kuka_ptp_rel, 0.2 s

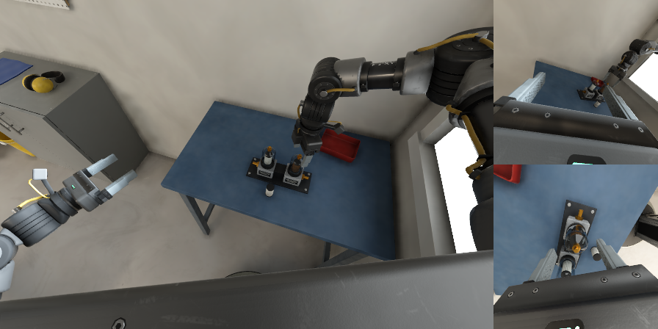R joints 91 28 -114 93 -67 0 60, 536 -234 171, 0 0 -100, -100 -7 0, 76. L joints -14 35 20 120 -47 10 -123, 459 304 283, 71 -70 -7, -67 -70 24, 110. Torso joints 869. Camera 121 -6 753, 55 -5 -83, -9 -100 0

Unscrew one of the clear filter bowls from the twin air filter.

R: PTP_REL {A1 -3.74, A2 -0.67, A3 -0.06, A4 -2.72, A5 1.94, A6 -2.62, A7 2.42}
L: PTP_REL {A1 -0.10, A2 0.00, A3 0.08, A4 0.03, A5 0.01, A6 0.07, A7 -0.01}
